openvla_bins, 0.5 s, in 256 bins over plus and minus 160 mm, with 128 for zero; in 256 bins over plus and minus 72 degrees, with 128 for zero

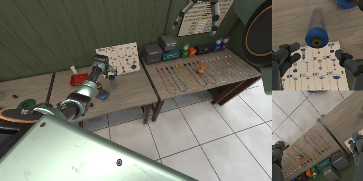R 228 -249 419, 0 59 81, -93 -30 22, 126, tips 0 -75 146, 12 74 147, -12 74 147. L -221 -143 901, -1 21 98, -100 1 -1, 68, tips 0 43 146, 12 -42 147, -12 -42 147. Base. Camera 865, 0 -58 -81

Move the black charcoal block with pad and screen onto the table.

128 128 128 128 128 128 255 128 128 128 128 128 128 128 128 128 74 146 85 108 125 119 139 128 128 128 128 128 128 128 128 128 128 128 128
